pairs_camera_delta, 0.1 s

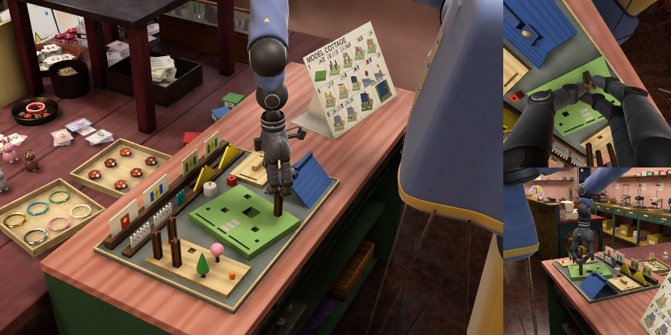R 62 52 1667, 6 85 52, 27 49 -83, 0, tips 0 -12 175, 15 17 178, -15 -4 172. Camera 1107, 0 -82 -57

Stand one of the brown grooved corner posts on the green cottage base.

position x=-1 y=+6 z=+4 rotation rx=+0.0 ry=+0.0 rz=+0.1 thumb thumb_x=+0 thumb_y=+18 thumb_z=-8 index index_x=+0 index_y=-27 index_z=-12 middle middle_x=+0 middle_y=-5 middle_z=-3
